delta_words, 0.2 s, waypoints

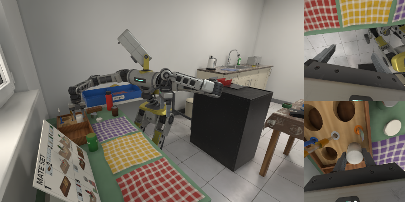R -557 506 1014, 0 100 0, 85 0 52, 46. L 72 350 776, 0 100 -1, -21 1 98, 110. Base. Camera 592, 0 35 94, 100 1 0

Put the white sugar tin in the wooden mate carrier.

R down 10 tipaway 0 open 20 L right 1 tipaway 0 B500500500
